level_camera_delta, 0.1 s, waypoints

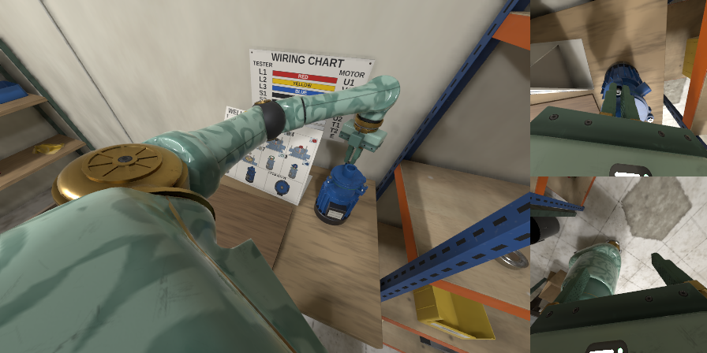R 329 612 -202, 0 100 -1, 47 -1 -88, 110. L 283 384 448, 0 100 -1, 69 0 -73, 9. Base. Head 55 46. Camera 599, 0 72 69, 100 0 0

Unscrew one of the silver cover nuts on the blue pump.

R500500500500499500500 L497500501500404500491 B500500500 E497501
